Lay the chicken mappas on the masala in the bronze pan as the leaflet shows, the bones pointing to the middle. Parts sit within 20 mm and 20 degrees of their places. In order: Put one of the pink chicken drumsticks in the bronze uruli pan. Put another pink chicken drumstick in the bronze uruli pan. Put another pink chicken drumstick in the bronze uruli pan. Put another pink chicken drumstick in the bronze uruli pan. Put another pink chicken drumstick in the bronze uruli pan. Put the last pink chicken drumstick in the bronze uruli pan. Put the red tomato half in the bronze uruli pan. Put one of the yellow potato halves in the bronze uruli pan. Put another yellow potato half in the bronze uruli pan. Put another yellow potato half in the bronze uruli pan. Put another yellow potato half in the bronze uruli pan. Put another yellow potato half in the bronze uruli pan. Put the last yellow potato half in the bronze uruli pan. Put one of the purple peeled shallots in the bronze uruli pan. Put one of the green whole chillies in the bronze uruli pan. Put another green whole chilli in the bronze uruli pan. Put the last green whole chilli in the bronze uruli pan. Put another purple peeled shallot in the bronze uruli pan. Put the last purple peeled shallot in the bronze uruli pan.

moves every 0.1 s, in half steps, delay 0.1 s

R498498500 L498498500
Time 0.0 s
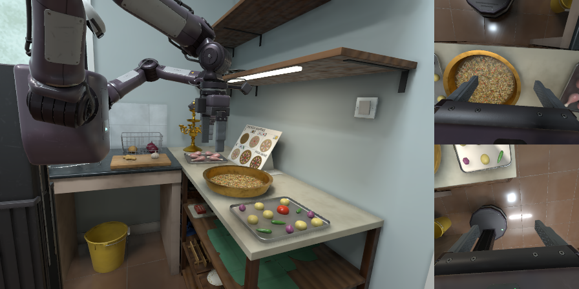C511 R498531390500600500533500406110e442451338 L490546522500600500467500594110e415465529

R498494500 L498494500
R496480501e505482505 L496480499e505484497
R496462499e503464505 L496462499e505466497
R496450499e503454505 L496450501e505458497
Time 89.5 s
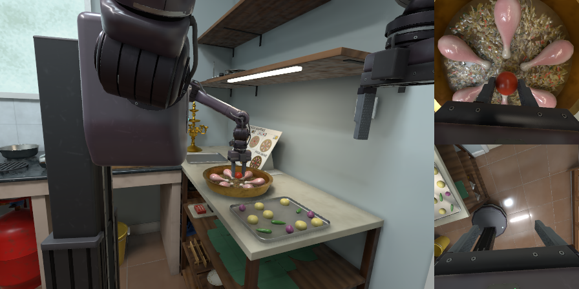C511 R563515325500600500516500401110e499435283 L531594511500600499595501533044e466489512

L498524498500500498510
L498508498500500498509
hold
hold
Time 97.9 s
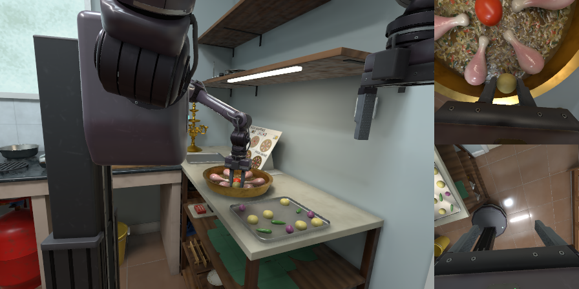C511 R563515324500600500516500401110e500435283 L527594479500600500590500457039e470490511

L498520498502500500507e510508498
L498508498
hold
hold
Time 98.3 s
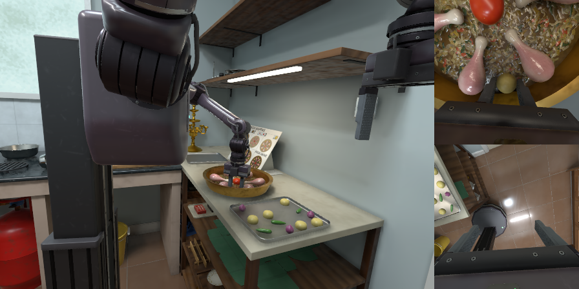C511 R564515324500600500516500401110e500435283 L526600480500600500590500457039e472492511

hold
hold
L500480498
L499458496
L502436491
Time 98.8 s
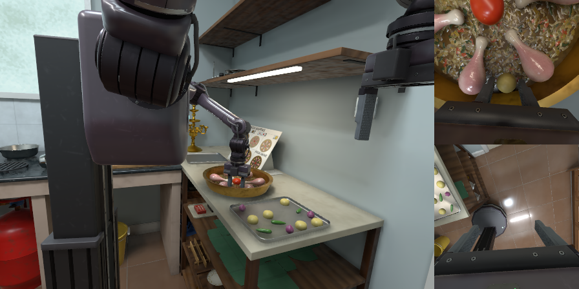C511 R564515324500600500516500401110e500435283 L527599480500600500590500457046e471492511

L506424482
L522432460
L535450437500500500510
L546470420e586478474
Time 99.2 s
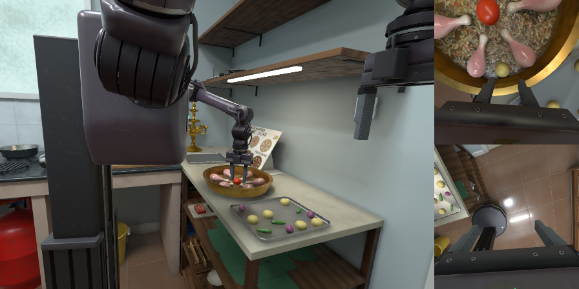C511 R563515324500600500516500401110e500435283 L529585475500600500590500457046e471489511

L548488413e598478463
L548496413
L546498414
L546502412
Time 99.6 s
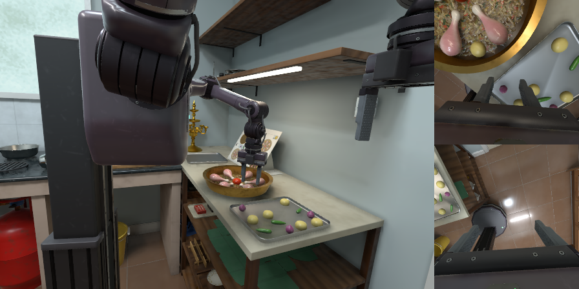C511 R564515324500600500516500401110e500435283 L540581458500600501590500457056e490485505

L545510416
L539526430
L531538446
L517540467
